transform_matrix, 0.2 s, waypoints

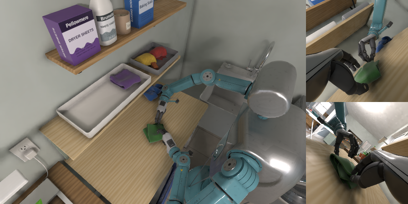R 529 44 895, -12 58 -81, -17 79 59, 0, tips 17 43 123, 21 57 125, 4 55 123. L 448 129 901, 61 -28 -74, -67 32 -67, 49, tips 15 -14 124, 21 -79 125, 4 -79 125. Base. Camera 229 590 1787, 36 -56 -75, -82 -57 3
right matrix: -0.979 -0.167 -0.120 0.529 -0.206 0.792 0.576 0.044 -0.001 0.588 -0.809 0.895; gripper: 0.000; thumb: 0.017 0.043 0.123; index: 0.021 0.057 0.125; middle: 0.004 0.055 0.123
left matrix: -0.424 -0.670 0.609 0.448 -0.906 0.317 -0.282 0.129 -0.004 -0.672 -0.741 0.901; gripper: 0.049; thumb: 0.015 -0.014 0.124; index: 0.021 -0.079 0.125; middle: 0.004 -0.079 0.125
base: 0.000 0.000 0.000

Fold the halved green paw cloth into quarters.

right matrix: -0.979 -0.167 -0.119 0.530 -0.205 0.792 0.575 0.043 -0.002 0.588 -0.809 0.897; gripper: 0.038; thumb: 0.015 0.018 0.124; index: 0.021 0.076 0.125; middle: 0.004 0.073 0.125
left middle: 0.004 -0.080 0.125
